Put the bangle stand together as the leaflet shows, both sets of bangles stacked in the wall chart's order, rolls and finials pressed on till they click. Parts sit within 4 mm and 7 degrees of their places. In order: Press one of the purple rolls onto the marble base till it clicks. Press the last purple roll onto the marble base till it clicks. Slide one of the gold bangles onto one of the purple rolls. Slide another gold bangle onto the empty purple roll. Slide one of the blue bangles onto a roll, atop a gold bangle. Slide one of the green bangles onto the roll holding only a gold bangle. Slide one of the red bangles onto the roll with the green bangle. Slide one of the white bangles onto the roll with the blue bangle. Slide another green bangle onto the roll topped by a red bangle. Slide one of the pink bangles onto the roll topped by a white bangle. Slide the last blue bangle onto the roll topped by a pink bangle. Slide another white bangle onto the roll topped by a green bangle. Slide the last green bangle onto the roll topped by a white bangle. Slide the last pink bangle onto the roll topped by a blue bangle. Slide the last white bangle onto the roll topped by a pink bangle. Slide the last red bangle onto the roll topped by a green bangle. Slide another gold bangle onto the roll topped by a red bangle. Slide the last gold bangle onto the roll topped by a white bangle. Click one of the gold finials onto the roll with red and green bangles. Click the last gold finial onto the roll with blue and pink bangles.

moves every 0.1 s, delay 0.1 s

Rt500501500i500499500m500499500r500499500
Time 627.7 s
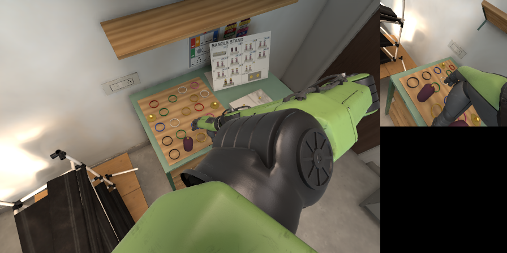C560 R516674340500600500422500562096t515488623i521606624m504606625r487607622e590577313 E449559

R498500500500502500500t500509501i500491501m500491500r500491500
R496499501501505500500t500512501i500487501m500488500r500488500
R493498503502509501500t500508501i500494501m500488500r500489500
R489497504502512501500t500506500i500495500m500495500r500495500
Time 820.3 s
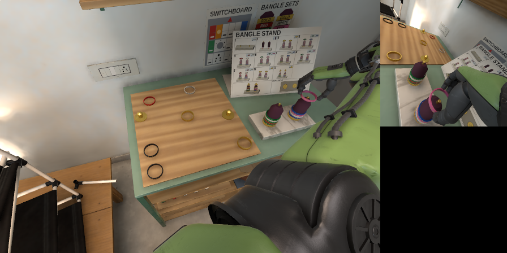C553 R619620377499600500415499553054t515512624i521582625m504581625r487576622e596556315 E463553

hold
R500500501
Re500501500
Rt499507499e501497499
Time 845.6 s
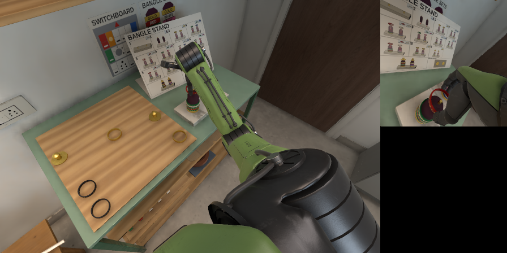C553 R503619387500600501525499597054t515512624i521582626m504581625r488576622e538613318 E463553

R500502500
hold
R500500500500499500500
hold
hold
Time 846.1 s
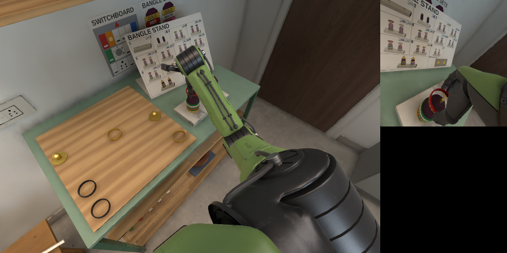C553 R503621387500600501525499597054t515512624i521582626m504581625r488576622e539614317 E463553

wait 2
R501504499
R501508499500501500500
R501509499
R501508500500500500500
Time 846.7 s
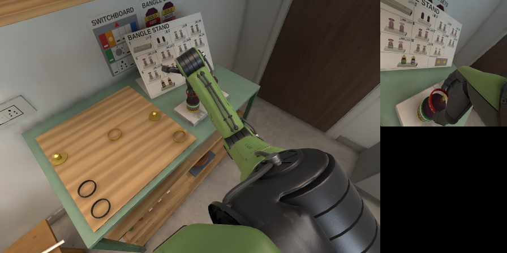C553 R504623387500600501525499597054t515512624i521582626m504581625r488576622e539614316 E463553

R500508500
R499508500500499500500
R499508499
R500508500
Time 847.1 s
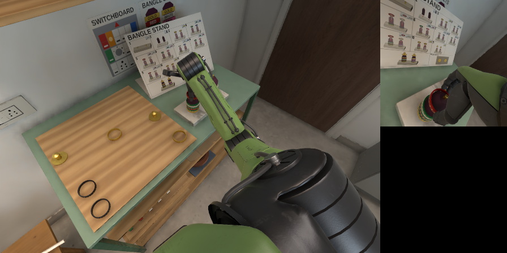C553 R504626387500600501525499597054t515512624i521582626m504581625r488576622e540616315 E463553

R500510500500499500500
R500512500
R500512500500499500500
R500510500t500505500i499496499m501499500
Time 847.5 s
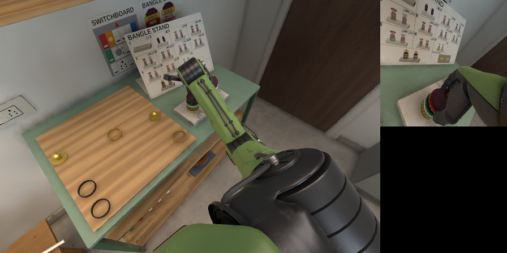C553 R504631387500600500523500597054t515512624i521582626m504581625r488576622e541617313 E463553

R500506499501499500500t500502500i500499500m500499500
Rt500499500i500501500m500501500r500501500
R500500500500500500500t500498500i500502500m500502500r500503500
Rt500497500i500503500m500504500r500504500
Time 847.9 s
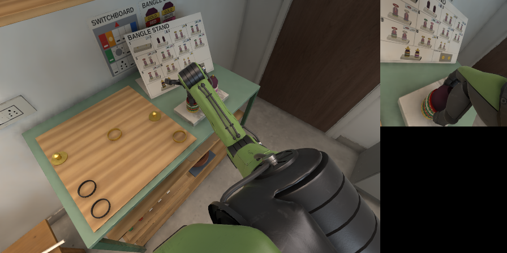C553 R504634387500600501522499597056t515511624i521583626m504581625r488576622e542618311 E463553

Rt500496500i500504500m500505500r500505500
Rt500492500i500507500m500508500r500513500
hold
Rm500504500
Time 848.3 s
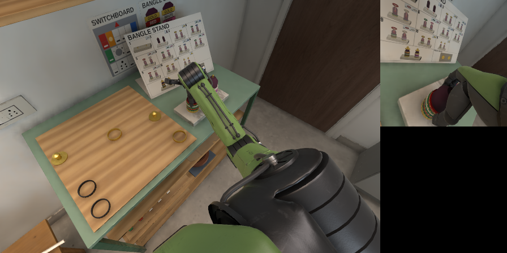C553 R504634387500600501522499597066t515506624i521588626m504587625r488584622e542618312 E463553

hold
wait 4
R500499499
hold
hold
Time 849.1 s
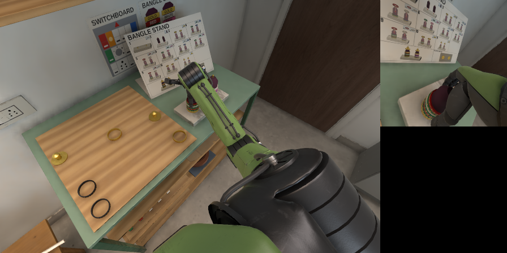C553 R504633387500600501522499597074t515502624i521591626m504591625r488592622e542618312 E463553

hold
R500491500500501500500
R500479500500502500500
R499465500500502500500
R499457497500502500500
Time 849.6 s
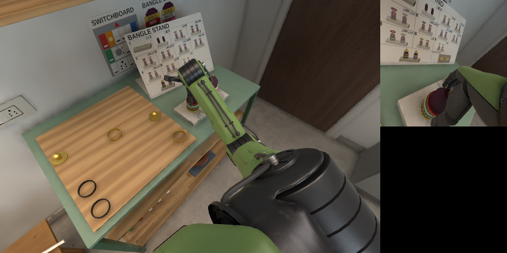C553 R504629387500600501524499597074t515502624i521591626m504591625r488592622e541617313 E463553

R495460486502498500500
R490470472505492499500
R486487459505487499500
R485503452505484499500
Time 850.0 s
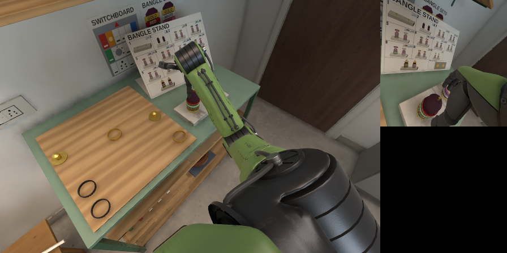C553 R502613381500600505520495598074t515502624i521591626m504591625r488592622e539614317 E463553

R484519453502484499500
R483530458498484499500
R483538465496486499500
R484543470495487499500
